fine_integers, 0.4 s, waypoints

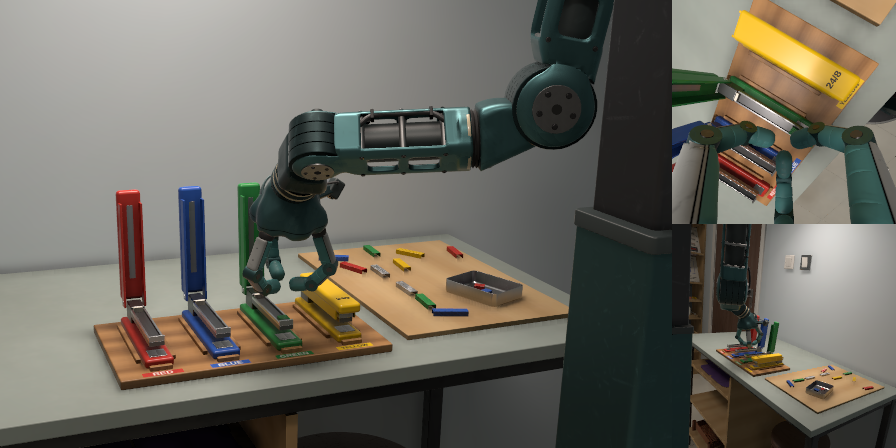R 326 269 84, 22 -1 -98, -98 1 -22, 19, tips 0 -20 135, 15 8 135, -15 8 135. Base. Camera -759 659 473, 89 -38 -25, -39 -92 3
32597,26876,8432,-20944,21220,-2374,1921,0,-1999,13538,1461,844,13518,-1459,842,13502,0,0,0

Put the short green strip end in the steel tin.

32238,26989,7022,-21170,21015,-2195,2142,0,-1899,13638,1661,944,13618,-1659,942,13602,-1,-1,5
